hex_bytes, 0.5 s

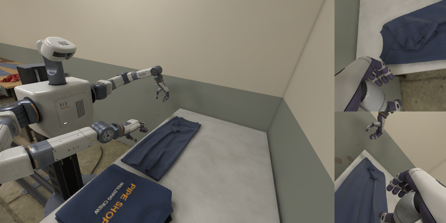R -113 450 650, 41 84 36, 41 -52 75, 44, tips 15 17 124, 21 76 125, 4 77 125, -13 77 122, -28 79 110. L -18 431 1149, -28 96 2, -96 -28 5, 44, tips 15 -17 124, 21 -76 125, 4 -76 125, -13 -77 122, -28 -79 109. Base. Camera 615, 4 42 90, 100 -8 0

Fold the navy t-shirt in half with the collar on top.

8CD74F8108909618ED8A48008008008008008008008008008008008008008008008008008008008008008B8800800800800800800800800800800800800800800800800800800
